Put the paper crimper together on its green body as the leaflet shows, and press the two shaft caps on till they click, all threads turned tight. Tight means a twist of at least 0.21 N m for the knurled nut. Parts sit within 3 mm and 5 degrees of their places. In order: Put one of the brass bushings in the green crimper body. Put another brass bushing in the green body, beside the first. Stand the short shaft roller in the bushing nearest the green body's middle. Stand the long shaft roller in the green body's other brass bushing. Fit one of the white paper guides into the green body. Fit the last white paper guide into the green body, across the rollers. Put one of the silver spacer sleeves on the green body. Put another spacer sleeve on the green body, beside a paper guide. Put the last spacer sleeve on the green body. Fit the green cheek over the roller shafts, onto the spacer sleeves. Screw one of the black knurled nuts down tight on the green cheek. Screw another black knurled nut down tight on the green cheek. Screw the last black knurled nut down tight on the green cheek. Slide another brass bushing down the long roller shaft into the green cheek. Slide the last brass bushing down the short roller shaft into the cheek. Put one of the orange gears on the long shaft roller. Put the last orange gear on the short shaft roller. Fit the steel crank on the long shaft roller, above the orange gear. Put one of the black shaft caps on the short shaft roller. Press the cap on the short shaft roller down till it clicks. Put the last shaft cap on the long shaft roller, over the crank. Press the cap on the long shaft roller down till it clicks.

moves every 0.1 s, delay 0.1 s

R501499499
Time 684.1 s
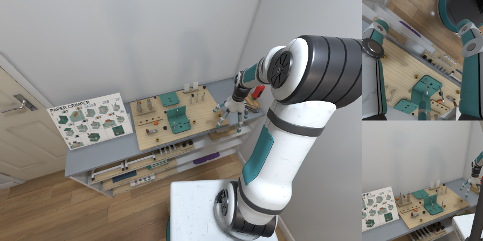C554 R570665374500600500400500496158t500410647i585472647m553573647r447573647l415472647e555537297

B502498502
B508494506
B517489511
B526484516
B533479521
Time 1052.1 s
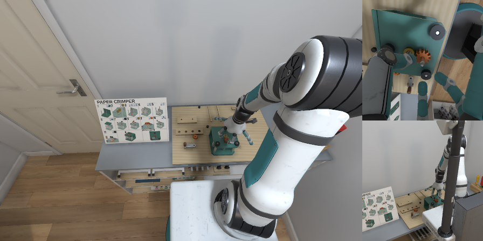C554 R567678353494600501432496427048t500467646i613464629m519525646r482525646l388463629e556535292

R475495504497499501500t500490500m507510500r493509500
R467496506497499502500t500489500m507510500r493510500
R462497507497498502500t500489500m507510500r493510500
R460499506496498502500t500489500m507509500r493510500
R460501507496499503500t500489500m507509500r493510500
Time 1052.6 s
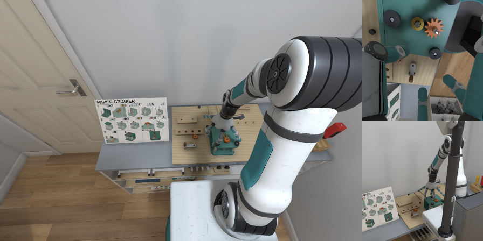C554 R550676356492600495434491426082t500451646i613464629m528539647r472539646l388463629e551535294

R460503507496499503500t500489500m507509500r493509500
R460504507496498503500t500489500m507510500r493509500
R460506507496498503500t500489500m507510500r493509500
R463510506496499503500t500489500m507510500r493510500
R471519505497499503500t500489500m507509500r493510500
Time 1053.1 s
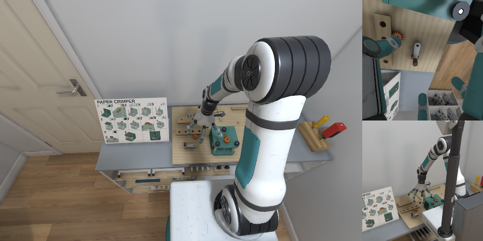C554 R528678360489598487436483425117t500433647i613464629m539554647r461553647l388463629e544539302

R480529503498499502500t500489500m507509500r493510500
R490536501t500488500m507509500r493509500
R498538499t500489500m507509500r494509500
R502534499t500492501m506509500r494509500
R502529499t500494500
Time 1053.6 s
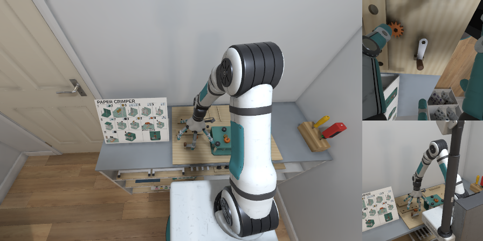C554 R520696361487598483437479425154t500415647i613464629m550569647r450569647l388463629e539548316

R501522499
R501515499
R501507499
hold
R501499499
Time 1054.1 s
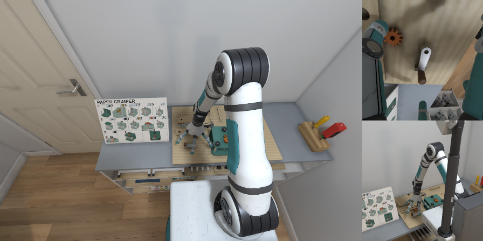C554 R521705362487598484437479425158t500410647i613464629m553573647r447573647l388463629e538554323

hold
R501501499
R500507499
R500514499
R500518499
R501516500
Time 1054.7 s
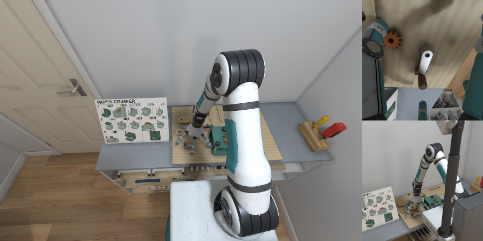C554 R520709362487598484437479425158t500410647i613464629m553573647r447573647l388463629e537557325

R501510499
R500505498
R496501498
R492500497
R490499496
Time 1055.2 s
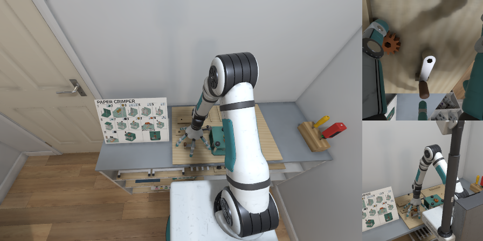C554 R519714361487598484437479425158t500410647i613464629m553573647r447573647l388463629e536560328

R490499495
R490499496
R491499496
R490499496
R490499495
